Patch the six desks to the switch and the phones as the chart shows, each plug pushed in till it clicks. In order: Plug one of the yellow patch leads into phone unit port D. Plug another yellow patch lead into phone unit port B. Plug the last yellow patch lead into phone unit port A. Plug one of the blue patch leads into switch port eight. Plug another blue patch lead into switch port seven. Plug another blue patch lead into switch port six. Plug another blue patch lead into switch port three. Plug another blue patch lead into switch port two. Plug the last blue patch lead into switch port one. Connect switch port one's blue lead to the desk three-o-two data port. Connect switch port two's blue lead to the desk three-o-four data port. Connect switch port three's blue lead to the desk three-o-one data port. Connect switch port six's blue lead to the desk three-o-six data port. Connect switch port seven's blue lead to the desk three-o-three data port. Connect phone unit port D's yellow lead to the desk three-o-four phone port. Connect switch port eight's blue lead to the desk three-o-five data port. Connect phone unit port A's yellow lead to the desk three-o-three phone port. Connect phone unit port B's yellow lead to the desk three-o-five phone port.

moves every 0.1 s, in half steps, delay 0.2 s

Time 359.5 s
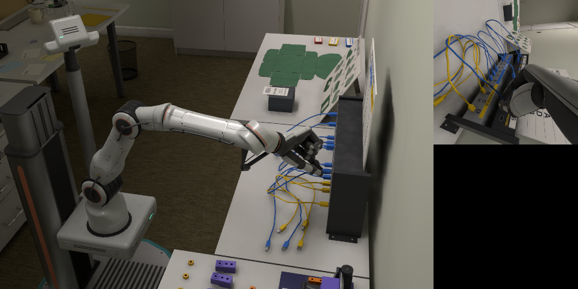C533 R575737569574565482524500597000t522556676i524577678m509561599r486557588l470557579e428698589

R509496496m500500496r500501496l500501497
R510498495
R514500492m500501496r499501497l500501497
R517500492
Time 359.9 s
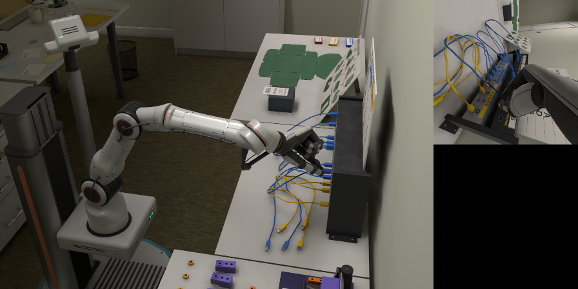C533 R575737569574565482524500597000t523556676i524577678m509561593r486558583l470558575e429698588

R519500493
R513502494m500502498r500502498l500501499
hold
hold
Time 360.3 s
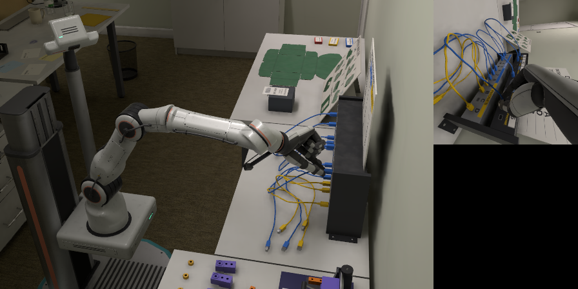C533 R577737569574565482524500597000t524556676i525577678m509563590r486558581l469559573e431699588

R503502495r499502499
R497502498i502481493
R497502498t500512496i501487495m500500503r500499502l501499502
Rt499501499i499498498m500498509r500498505l501497507
Rt499493501i499506500m500496512r500497511l502495509
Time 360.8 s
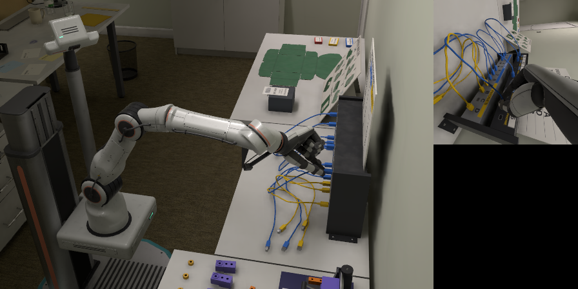C533 R576737569574565482524500597000t523556676i524578678m509564589r485561579l469560572e430699588

Rt499492501i499507500m500498511r500498507l501497509
Rt499491501i499507501m500500507
Rt500496500m500500503r500500503
Rt500499500i499501500m499500503l500500502
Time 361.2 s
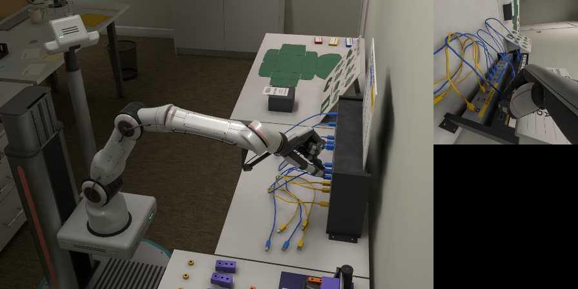C533 R577737569574565482524500597000t522551676i523582678m509561601r486558589l470555581e430699588

Rr500500503
Rt500501500i500499500r500500503
hold
hold
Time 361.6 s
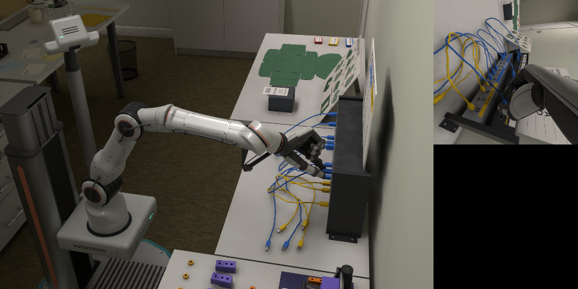C533 R576737569574565482524500597005t521547677i522586678m508561606r486557593l469555585e430699588

R483484504
R464470508t500498500i499502500
R437458514500502500500t500492500i499508500
R416460517500506500500t500487500i499513500
R404468517500516500500t500488500i499513500
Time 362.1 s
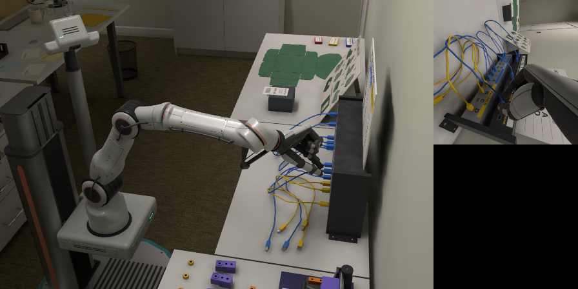C533 R573734570574564482524500597005t521547677i522586678m508561606r486557594l469555585e426697589

R400484512499524502500
R398494508501530503500
R396498507501536503500
R401502506501538503500
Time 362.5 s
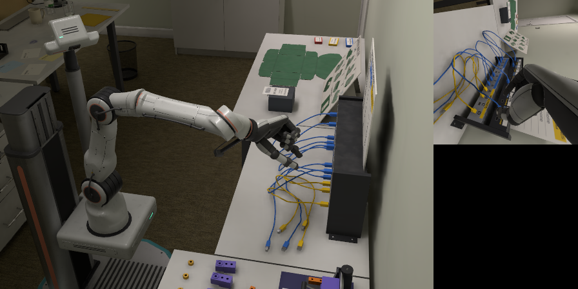C533 R554728572573564473534500594025t521534677i521599678m508562606r486557594l469555585e405688599

R413504502499538502500
R429510493501538503500i501500500
R445514489501538503500
R467520484499536502500
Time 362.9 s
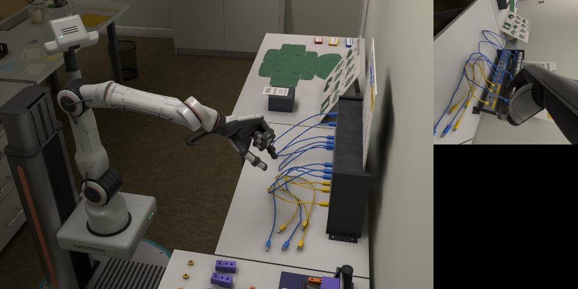C533 R532729572563564455559500581026t521533677i521600678m508562606r486557594l469555585e379687609

R484522480499534502500i499500500
R497522479499532502500
R505524477499532502500
R512526474500530500500
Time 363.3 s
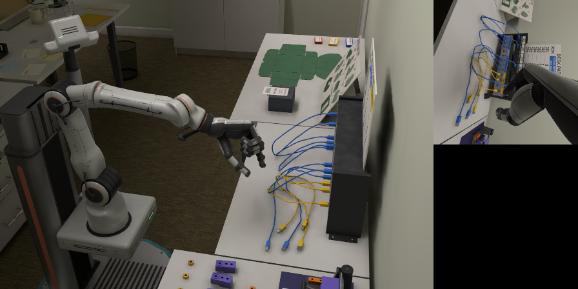C533 R523733568548564440578500562026t521533677i522600678m508562606r486557594l469555585e369689611

R513526473500530500500
R513526473497530501500
R514526471497532501500
R516530467498536499500
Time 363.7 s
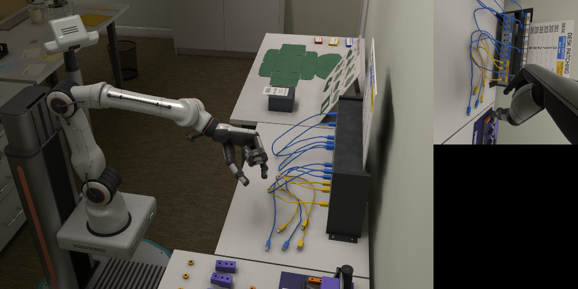C533 R524739563533565431591500542026t521533677i522600678m508562606r486557594l469555585e373688608

R518532464498538499500
R516534463497538501500
R517536461497540501500
R520546461497540501500
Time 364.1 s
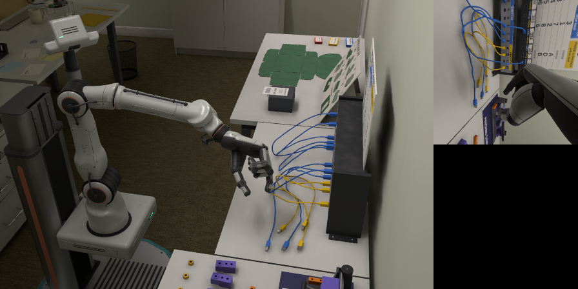C533 R526745556514565425598500518026t521533677i522600678m508562606r486557594l469555585e383687606

R525560461497540501500
R530578460497538501500
R531588463497532501500
R525578471498524499500
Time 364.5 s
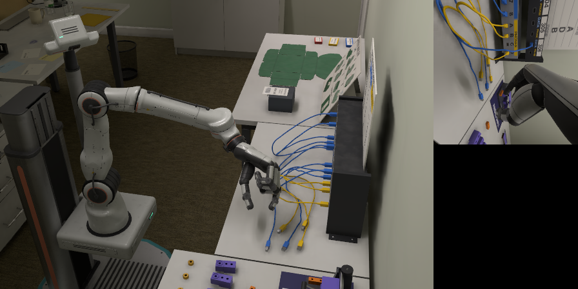C533 R529756547491565425599500489026t521533677i522600678m508562606r486557594l469555585e401687605

R517556480498514499500
R508526491498506499500
hold
R498498499498500499500
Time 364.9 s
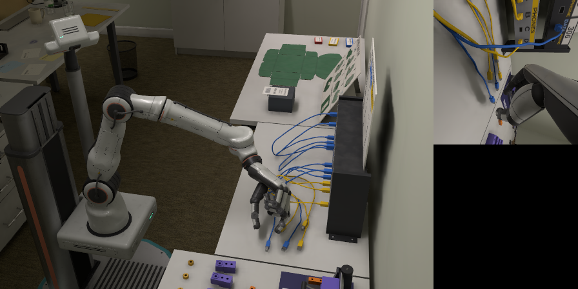C533 R534771541478565427596500471026t521533677i522600678m508562606r486557594l469555585e418692603

hold
hold
R483484504
R466466509
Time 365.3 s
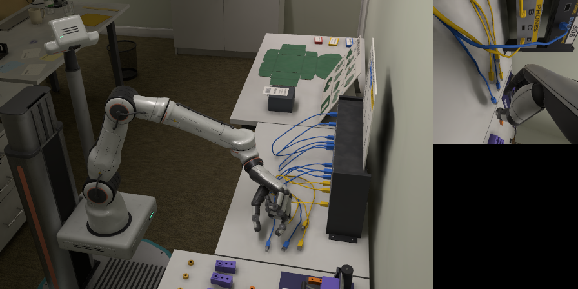C533 R534772541477564427595499470026t521533677i522600678m508562606r486557594l469555585e419692603

R446444513
R434432515
R427424515
R428426516
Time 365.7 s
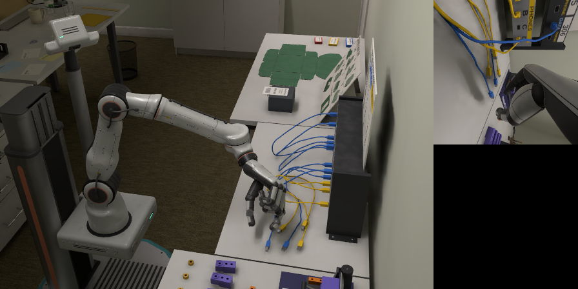C533 R528766543478564427595499470026t521533677i522600678m508562606r486557594l469555585e411690604

R442442513
R459458509
R479480503
hold
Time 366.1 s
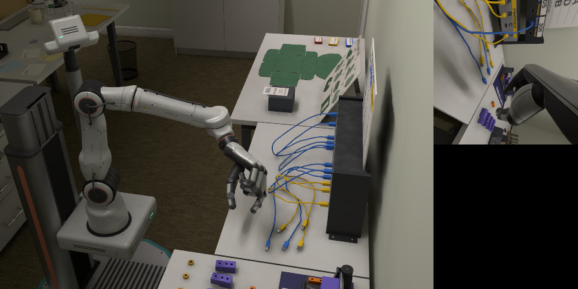C533 R513751546479564426596498471026t521533677i522600678m508562606r486557594l469555585e393687605

hold
hold
B500501500
B503510500
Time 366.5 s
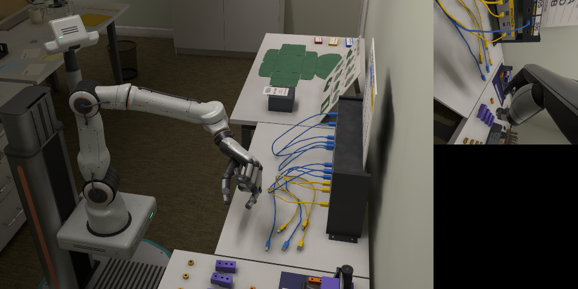C533 R511749547477564427595499470026t521533677i522600678m508562606r486557594l469555585e391687605

B507524501
B511538501
B512543501
B511539500
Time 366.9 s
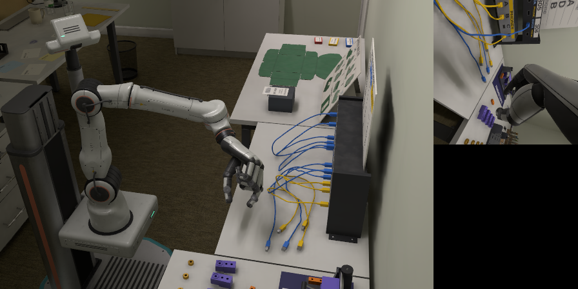C533 R513749550477565427595499470026t521533677i522600678m508562606r486557594l469555585e393687610

R498498499 B508527500
B504511500
hold
hold
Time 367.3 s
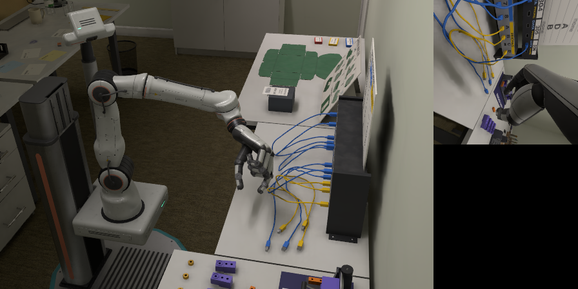C533 R522749566477564427595499470026t521533677i522600678m508562606r486557594l469555585e402687624

hold
hold
hold
hold
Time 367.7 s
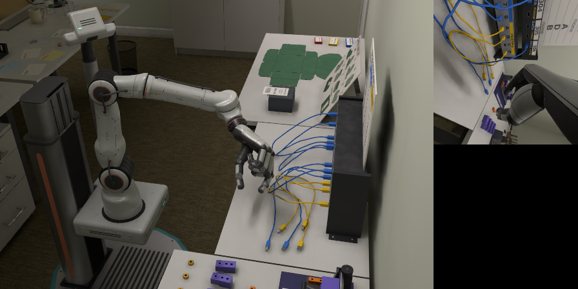C533 R522749566477564427595499470026t521533677i522600678m508562606r486557594l469555585e402687624

R497500482
R500504460500498500500
R514512438500496500500
R528520426500496500500
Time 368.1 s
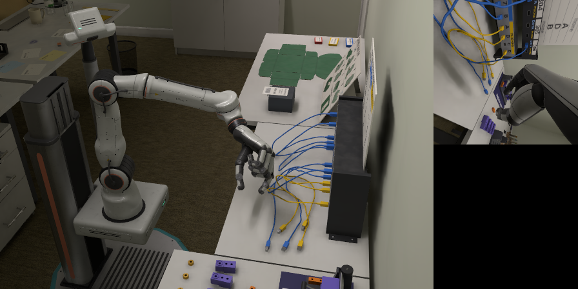C533 R522749563477564427595499470026t521533677i522600678m508562606r486557594l469555585e402687624

R538538429
R540556440500498500500
R538570458498496499500
R533576471
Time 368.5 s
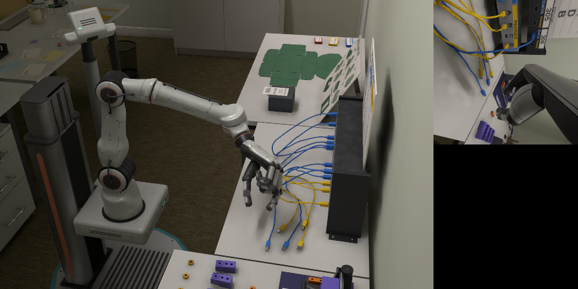C533 R528756549478565427596501471026t521533677i522600678m508562606r486557594l469555585e410687623

R522566483
R513546491
R507520497
hold
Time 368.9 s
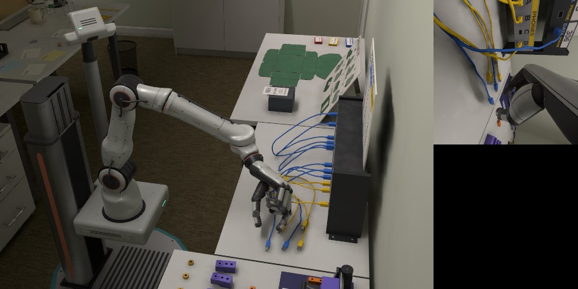C533 R535770543478564426596501472026t521533677i522600678m508562606r486557594l469555585e421689619

R497498501
R497498501
R498500499t500503500i499496500
R496502495t500509500i499494500
